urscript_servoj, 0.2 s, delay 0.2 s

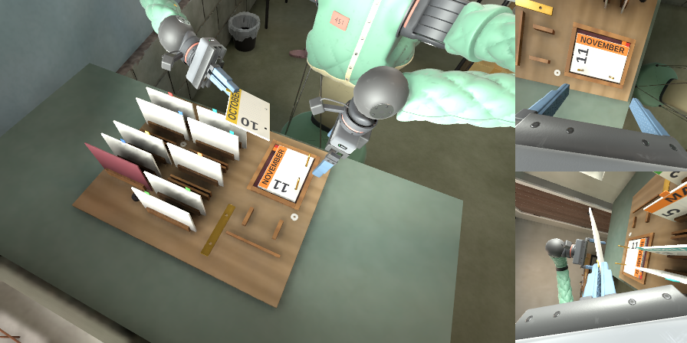R joints 96 61 -91 122 -31 23 6, 683 -82 1047, 18 96 -20, 42 -26 -87, 3. L joints 120 53 -109 120 -69 73 -16, 660 173 979, 5 -23 -97, -98 -19 0, 110. Torso joints 494. Base. Camera 1087 260 1530, -45 -29 -85, -57 82 2
servoj([1.6777, 1.0704, -1.5918, 2.1289, -0.5495, 0.3990, 0.1126]) # right
rq_move(248) # right
servoj([2.0913, 0.9202, -1.9022, 2.0876, -1.1985, 1.2668, -0.2833]) # left
rq_move(0) # left
set_torso([0.494])
set_base([0.000, 0.000, 0.0000])

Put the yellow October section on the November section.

servoj([1.7821, 0.9864, -1.8304, 2.2642, -0.5587, -0.0372, 0.3433]) # right
rq_move(255) # right
set_base([0.000, 0.000, -0.0001])
